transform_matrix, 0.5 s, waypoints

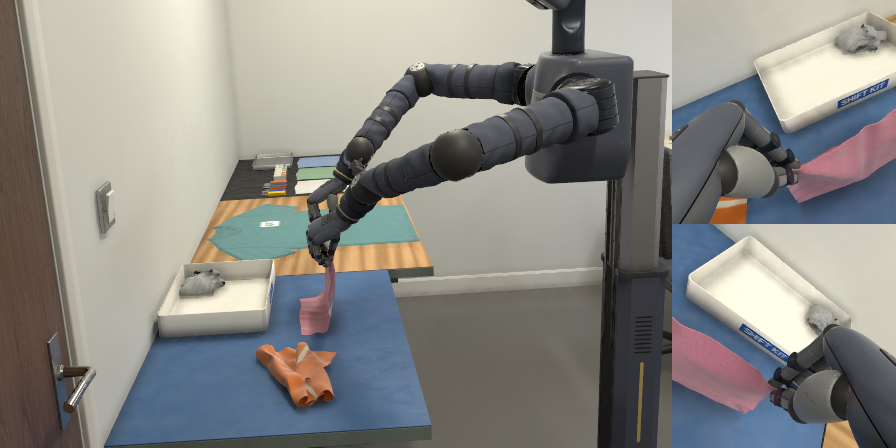R 620 -178 187, -1 7 -100, 100 8 0, 0, tips 15 44 124, 23 53 126, 4 46 125, -12 47 121, -28 49 109. L 612 50 188, -1 -37 -93, -100 2 1, 0, tips 13 -40 126, 21 -48 125, 4 -47 125, -12 -47 121, -27 -49 109. Base. Camera 556 1844 748, 2 -97 -26, -100 0 -6
right matrix: -0.080 0.997 -0.010 0.620 0.994 0.081 0.068 -0.178 0.069 -0.004 -0.998 0.187; gripper: 0.000; thumb: 0.015 0.044 0.124; index: 0.023 0.053 0.126; middle: 0.004 0.046 0.125; ring: -0.012 0.047 0.121; little: -0.028 0.049 0.109
left matrix: -0.019 -1.000 -0.014 0.612 -0.927 0.023 -0.374 0.050 0.375 0.006 -0.927 0.188; gripper: 0.000; thumb: 0.013 -0.040 0.126; index: 0.021 -0.048 0.125; middle: 0.004 -0.047 0.125; ring: -0.012 -0.047 0.121; little: -0.027 -0.049 0.109
base: 0.000 0.000 0.000

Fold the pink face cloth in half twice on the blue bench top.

right matrix: -0.080 0.997 -0.011 0.570 0.994 0.080 0.068 -0.180 0.069 -0.006 -0.998 0.143; thumb: 0.016 0.061 0.117; index: 0.020 0.037 0.120; middle: 0.005 0.043 0.123
left matrix: -0.019 -1.000 -0.016 0.562 -0.927 0.024 -0.375 0.048 0.375 0.007 -0.927 0.145; thumb: 0.017 -0.062 0.117; index: 0.020 -0.038 0.121; middle: 0.004 -0.042 0.122
